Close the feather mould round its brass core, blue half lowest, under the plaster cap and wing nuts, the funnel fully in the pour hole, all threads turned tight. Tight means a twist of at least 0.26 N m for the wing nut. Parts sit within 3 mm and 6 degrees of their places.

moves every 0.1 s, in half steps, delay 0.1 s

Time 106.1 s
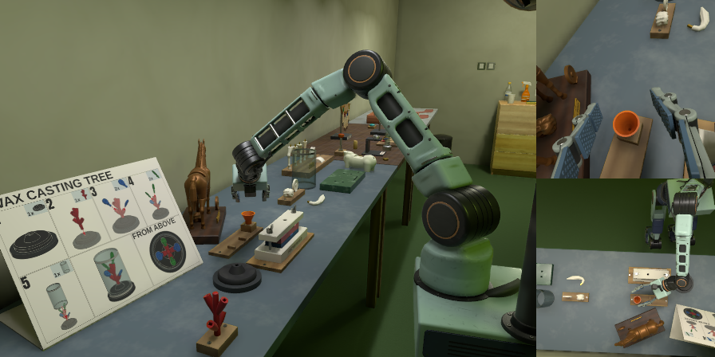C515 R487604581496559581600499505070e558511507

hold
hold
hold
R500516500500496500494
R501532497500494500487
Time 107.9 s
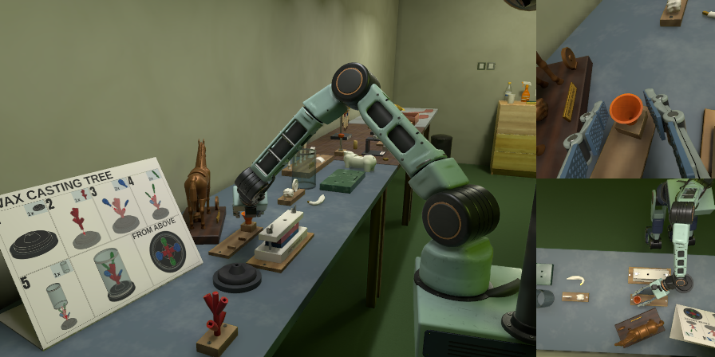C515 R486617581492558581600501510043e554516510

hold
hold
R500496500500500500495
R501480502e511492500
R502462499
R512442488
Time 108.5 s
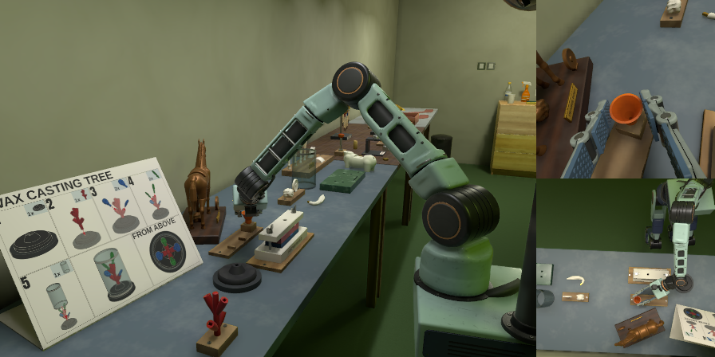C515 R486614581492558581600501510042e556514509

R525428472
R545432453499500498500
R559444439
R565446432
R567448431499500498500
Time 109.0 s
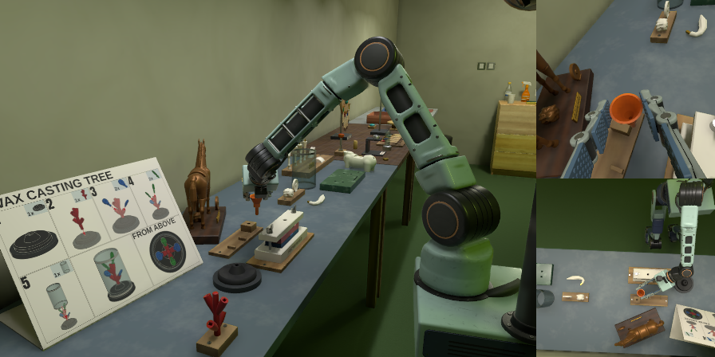C515 R497597569491558581599501511042e569497494

R565464432
R564484435500500500500
R550500449
R533508465
R513508484497500499500
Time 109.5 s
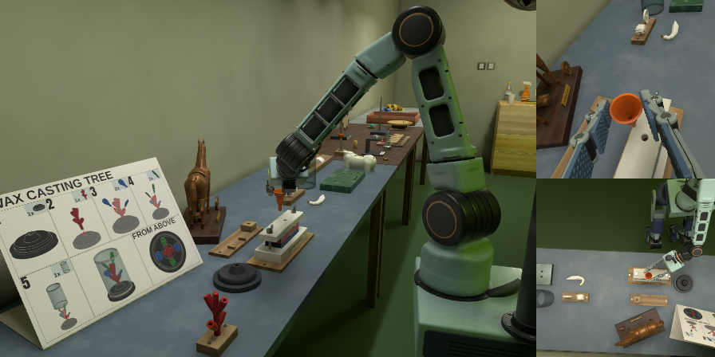C515 R512591554490557582599501512042e578489479

hold
hold
R501502502
hold
R503512501497502499500
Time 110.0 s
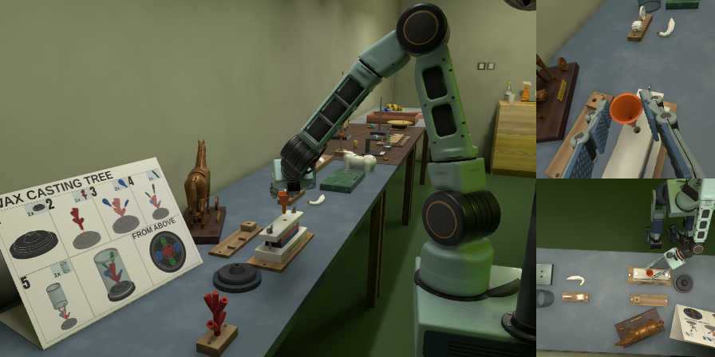C515 R514592552490558581599500512042e579488477

R504524500495504498500e492508527
R503524501497504499500e492510527
R500520500
R499520498
R500524500
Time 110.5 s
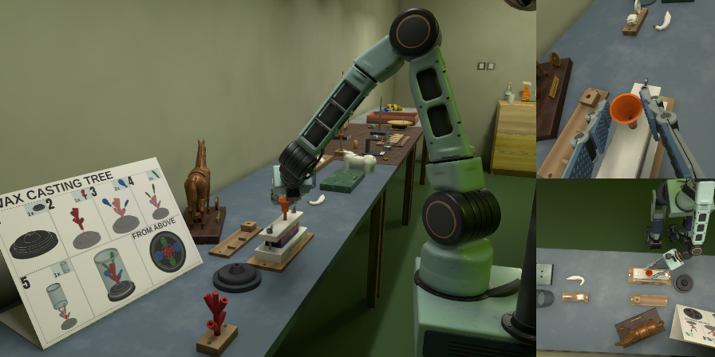C515 R514598552493560580600500509042e576490483

R500526500
R500526500
R500522500
R500518500
hold
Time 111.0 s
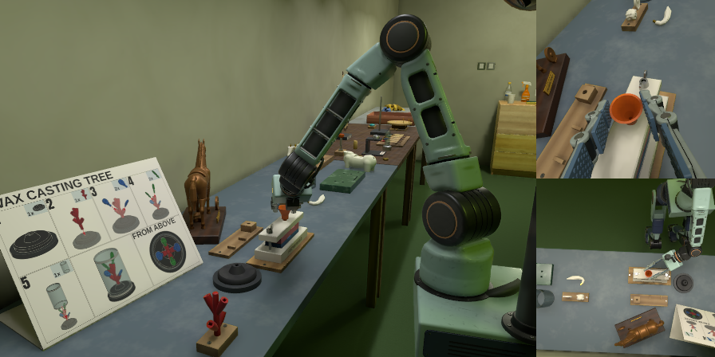C515 R514603552493558581600500509042e573493487

hold
R500514500
hold
R500512500496500500514
R500508500
R501498502
R501480502501500502500
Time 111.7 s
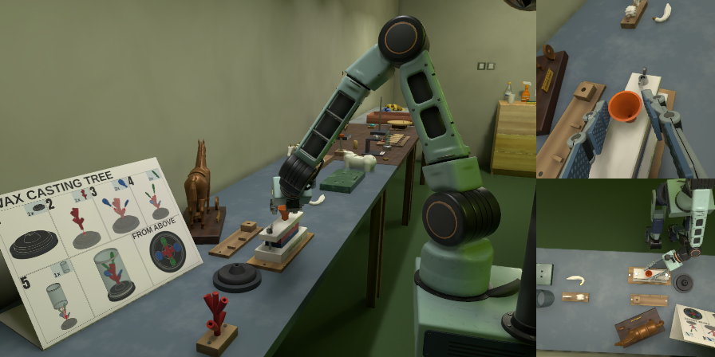C515 R514604552493560580600500509056e573493487

R500472500503500501500
R501474497
R500478496503500501474
R501488497
R499500498
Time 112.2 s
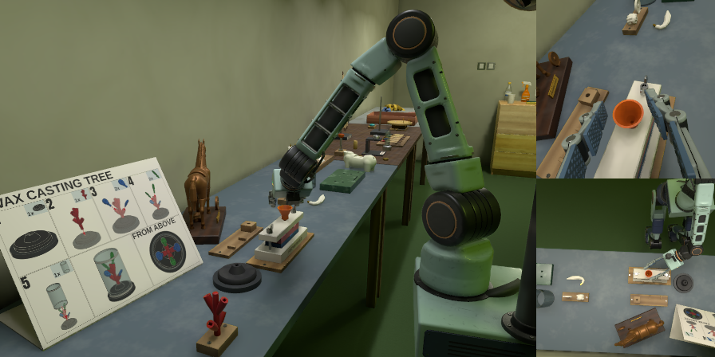C515 R515598552492558581600501509053e576490482

R500508500
R500512500
R500514500
R500518500
R500522500
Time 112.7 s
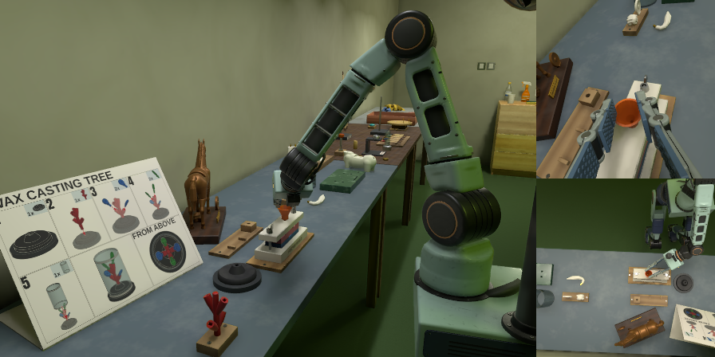C515 R515599552492557582600501509030e574491484

R499528498
R499532498
R500534500
R500534500
hold
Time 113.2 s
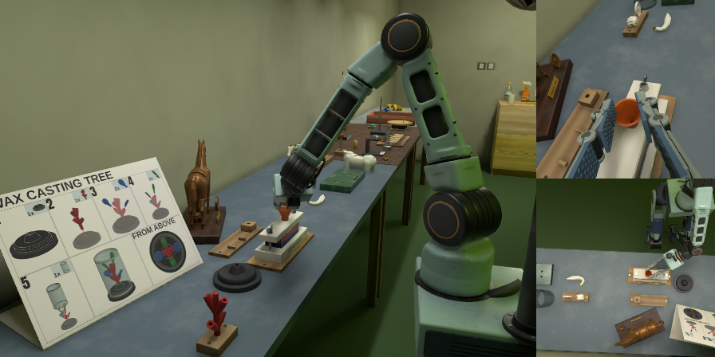C515 R515600552492555583600501509030e573492486

hold
R498512501
R498492501
R497476499490498498500
R498464494486496497500
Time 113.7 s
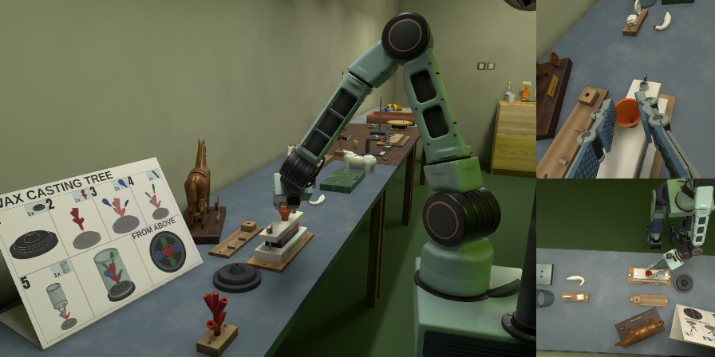C515 R514599551492558581600500509030e576490482

R494480485477492497500
R488504477471490497500
R482514473466488497500
R481512471465486495500
R484508472465486493500e516500513
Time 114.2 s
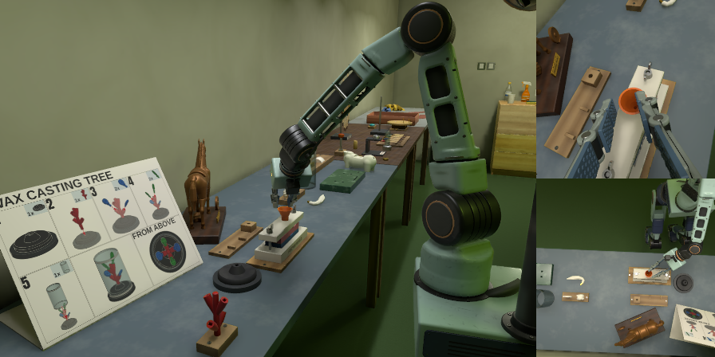C515 R512597546488576564598500518030e582487476

R484508472464486491500
R487508473464488491500
R486508471464486491500
R487510473466486490500
R487512475465486489500
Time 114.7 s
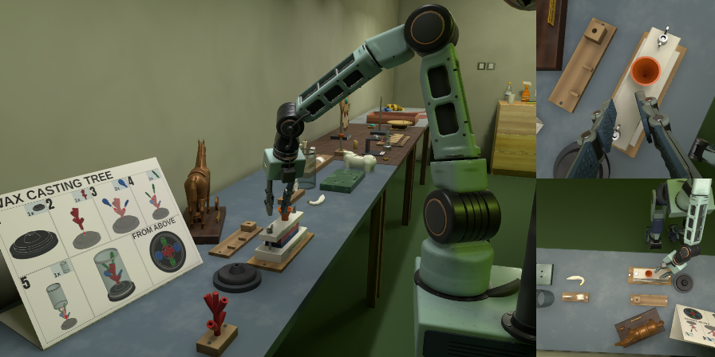C515 R507599539489593534595500530030e584490486

R487512473467486488500
R486512471467486488500
R485512469469488489500
R487512475476484488500
R492508486485454491500
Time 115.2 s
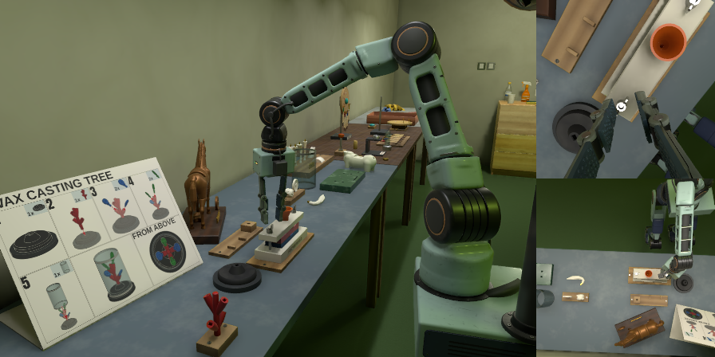C515 R504602531498600504591500542030e581498502

R496502495495420498500e510524539
R500500500500406500500
R503500501500402500500
R500502500500402500500
R501502502498402501500
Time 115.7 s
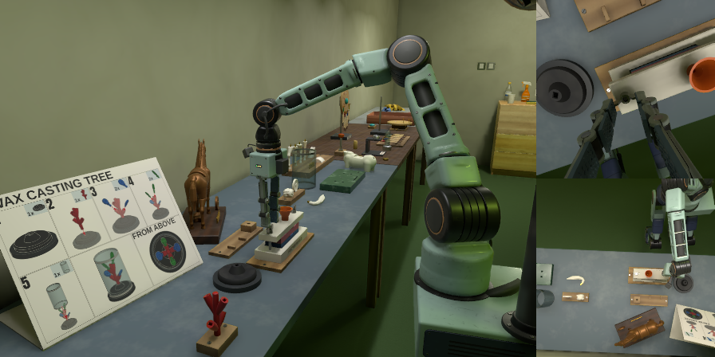C515 R503602530500600500535500594030e584504511

R500500500498402501500
R500500500500404500500
R500502500500404500500
R500502500500402500500e514538538
R500500500498402501500
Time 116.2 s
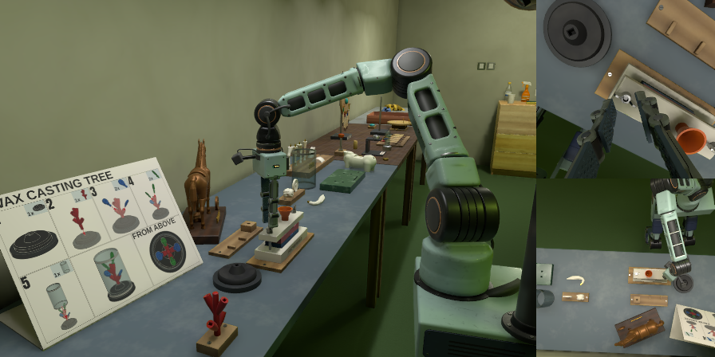C515 R503602530500600500455500589030e588510518

R500500500498410501500
R498500501500444500500
hold
R500500500500498500500
R502500499500500500500
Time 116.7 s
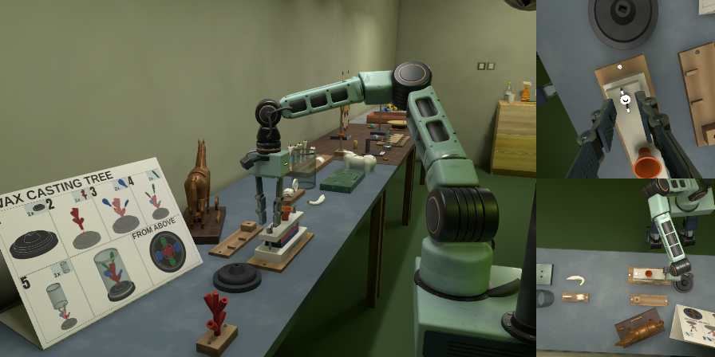C515 R503602530500600500411500546030e590517525

hold
R500502500500500500495
R500510500
R499520498500500500494
R499524498
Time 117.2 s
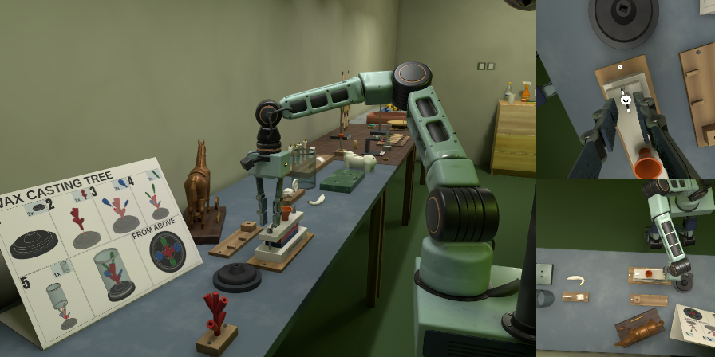C515 R503603530500600500411500546023e590518525

R500520500
R500512500
hold
hold
R500500500500500500478
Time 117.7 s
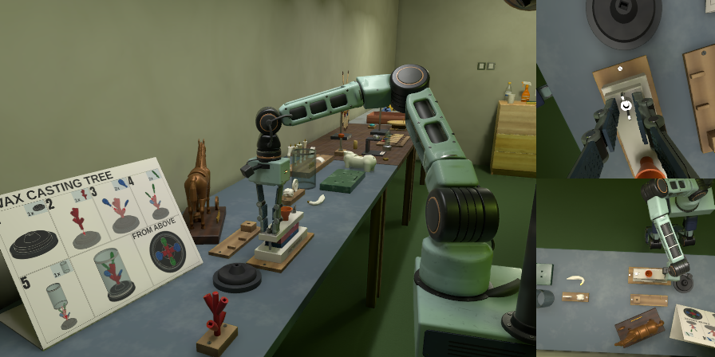C515 R503607530500600500411500546022e589519526

hold
hold
hold
hold
hold
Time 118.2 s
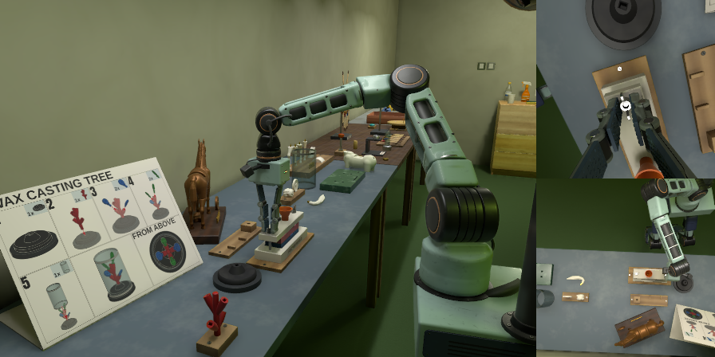C515 R503607530500600500411500546014e589519526

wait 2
R502500499500536500500
R502500499500572500500
R502498499500590500500
R502498499500600500500
R502498499500602500500
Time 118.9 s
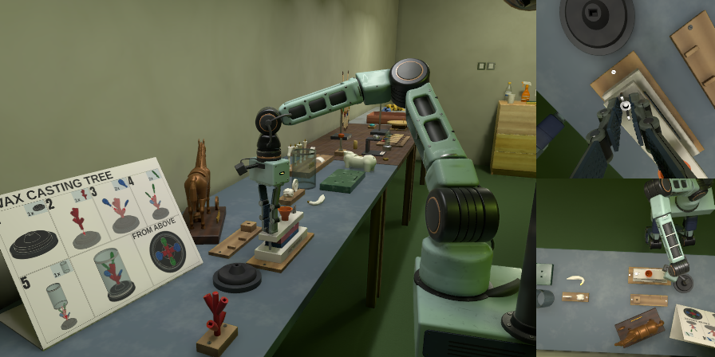C515 R503607530499600500446500584014e588513521

R502498499499604498500
R502498499499604498500
R502498499499604498500
R502498499499604498500
R501498497499602498500
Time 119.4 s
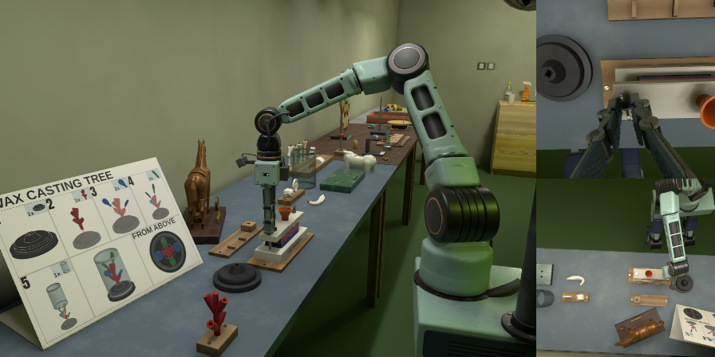C515 R503607530499600499538501592014e583505512

R501498497500604500500
R501498497500604500500e484482472
R501498497499604498500e492492486
R501498497499600498500e497498497
R500500500500580500500e501500502
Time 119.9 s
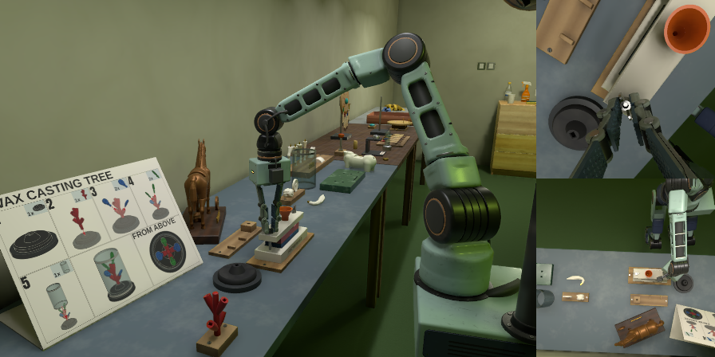C515 R503607530499600500598501521014e580501506

R500500500500558500500
R500500500500552500500e498498494
R500500500500548500500e503502503
R500500500500548500500
R500500500500548500500
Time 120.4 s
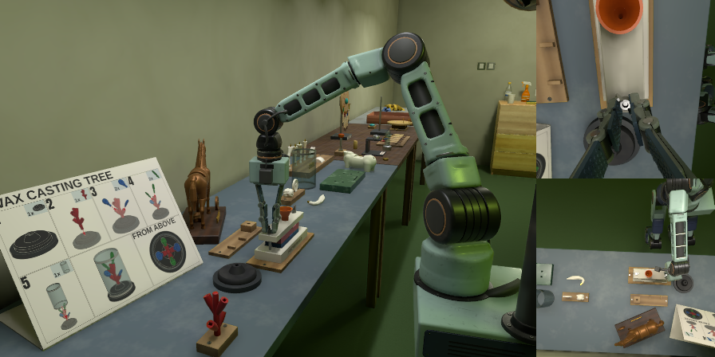C515 R503607530499600500595501470013e580501506

R500500500500548500500e503500501
R500500500500548500500
R500500500500548500500e498498496
R500500500500548500500e502500499
R502500499500548500500e504502505
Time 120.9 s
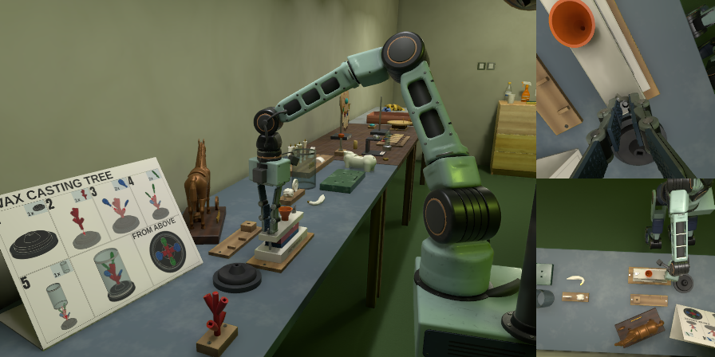C515 R503607530499600500573501432014e580501505

R502500499500546500500
R502500499500536500500
R502500499500526500500
R502500499500520500500
R502500499500522500500
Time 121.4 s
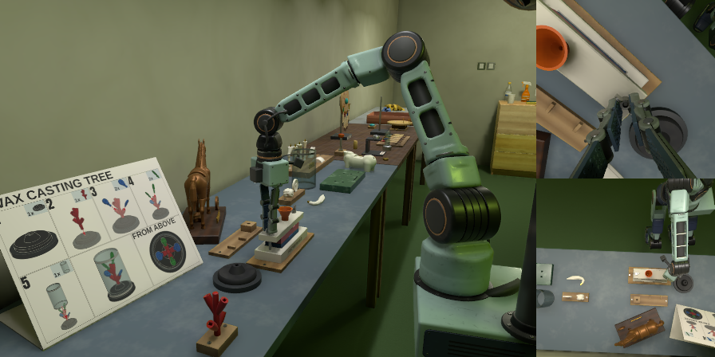C515 R503607530499600501552501415014e580500505

R500500500500498500500
hold
R500500500500500500500
hold
hold
R500500500500510500500
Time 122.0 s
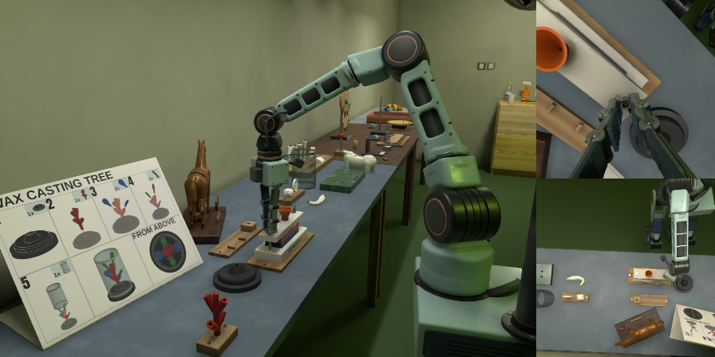C515 R503607530499600501552501415014e580500504

R500500500497516499500
hold
hold
R500500500500512500518
hold
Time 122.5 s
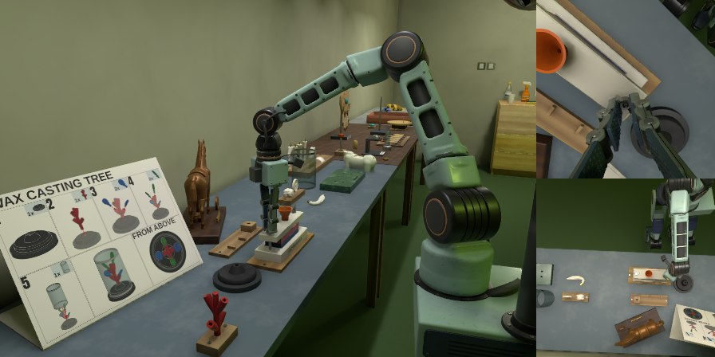C515 R503607530499600500550501413015e579500505

hold
hold
R500496500498502501507
R500482500
R500462500500500500519
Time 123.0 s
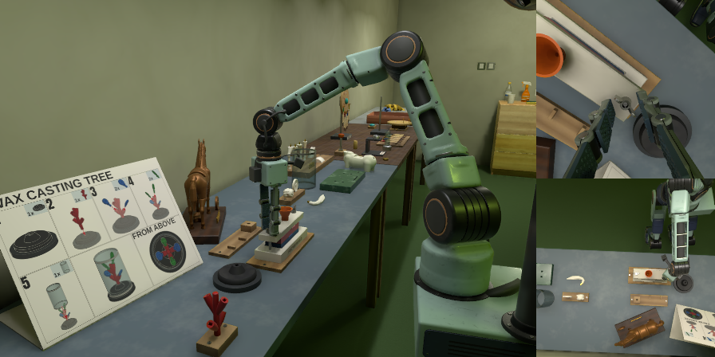C515 R503607530499600500546500411040e579500504

R500436500e523490493
R500418500500500500528e527490491
R503408501e524490490
R499412498500500500514e519492494
R500432500e511494495
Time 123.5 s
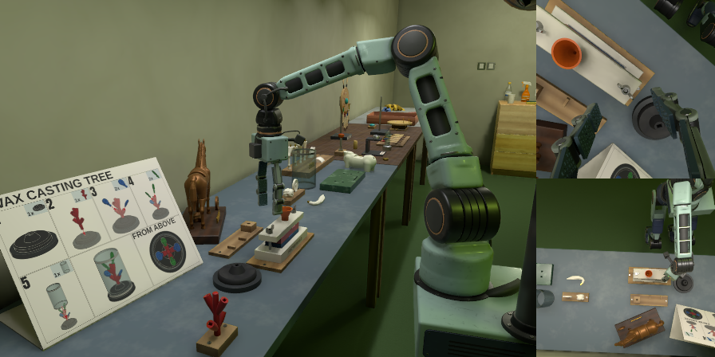C515 R503587530499600500546501411075e585497501

R501456502
R500480500
R500494500
hold
R500500500
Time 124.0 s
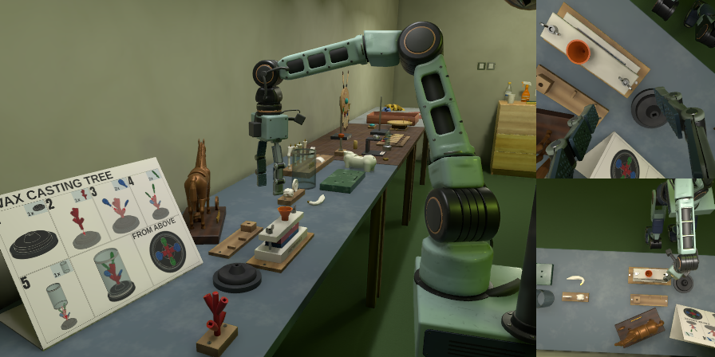C515 R503578530499600500546501411080e586496500

hold
hold
hold
hold
hold
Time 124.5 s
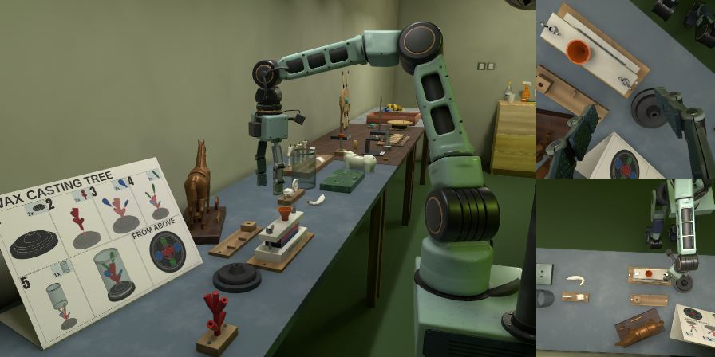C515 R503578530499600500546501411080e586496500

hold
hold
hold
hold
hold
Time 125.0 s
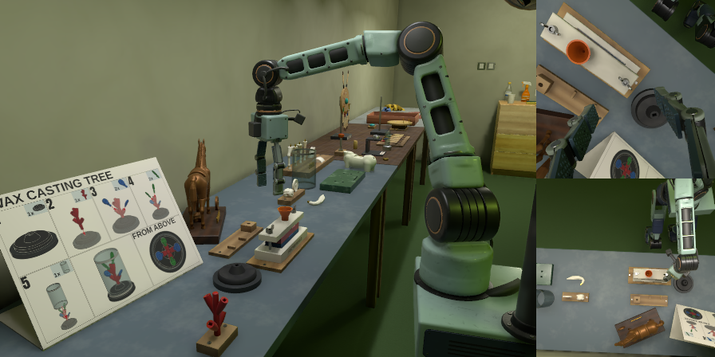C515 R503578530499600500546501411080e586496500

done
